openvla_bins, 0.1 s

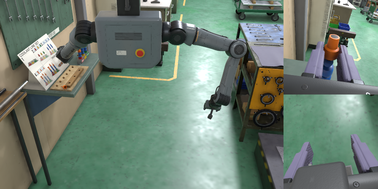R 465 95 1816, 9 27 96, 98 14 -13, 70. L -510 -446 2259, 16 -44 88, 99 7 -15, 26. Base. Camera 1791, -1 -85 -53

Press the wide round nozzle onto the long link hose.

128 128 128 128 128 128 190 128 131 130 128 127 129 1 128 128 128
